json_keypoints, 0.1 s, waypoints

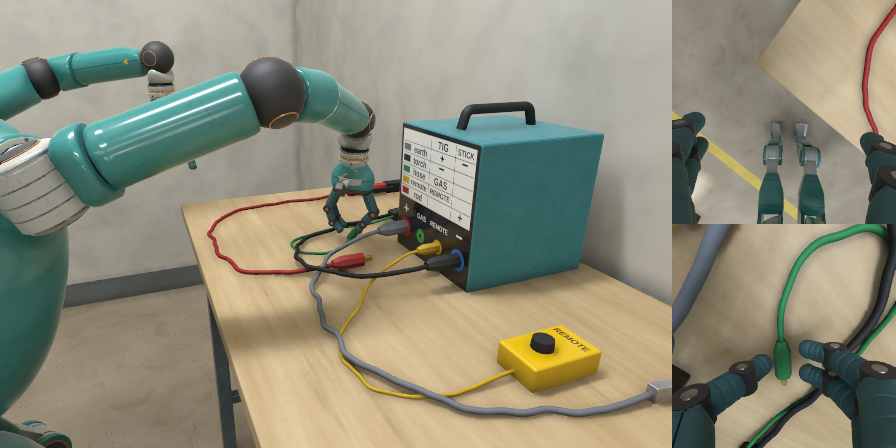R 577 -405 36, 11 10 -99, -21 97 8, 22, tips 0 -18 144, 12 20 145, -12 20 146. L 508 62 139, 0 0 -100, 0 -100 0, 126, tips 0 75 145, 12 -74 147, -12 -74 147. Base. Camera -274 -884 410, 80 48 -35, 52 -86 0
{"right": {"points": [563.5, -417.4, 155.1, 581.0, -425.7, 34.8, 572.1, -385.1, 38.0], "thumb": [0.0, -18.5, 143.6], "index": [11.5, 20.3, 145.3], "middle": [-11.5, 20.2, 145.6]}, "left": {"points": [507.6, 61.9, 259.2, 507.6, -11.1, 139.2, 507.5, 135.0, 139.2], "thumb": [0.0, 75.1, 145.4], "index": [11.5, -74.0, 146.6], "middle": [-11.5, -74.0, 146.6]}, "base": [0.0, 0.0, 0.000]}

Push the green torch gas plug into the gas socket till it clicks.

{"right": {"points": [567.9, -416.0, 139.0, 586.2, -426.3, 18.7, 577.2, -382.3, 22.0], "thumb": [0.0, -21.6, 145.3], "index": [11.5, 21.3, 146.3], "middle": [-11.5, 20.6, 146.7]}, "left": {"points": [507.5, 61.9, 259.6, 507.6, -11.2, 139.6, 507.5, 134.9, 139.6]}, "base": [-0.3, 0.0, 0.000]}
